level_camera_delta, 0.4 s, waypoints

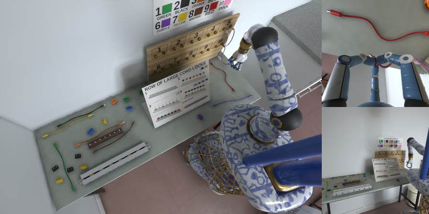R 555 950 742, 6 100 -7, -17 8 98, 7, tips 0 -10 130, 12 5 132, -11 5 132. Base. Camera 1016, 4 91 41, 100 -4 0

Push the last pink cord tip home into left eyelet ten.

R474476517516589526493t500501499i491498494m508497494 B500500500
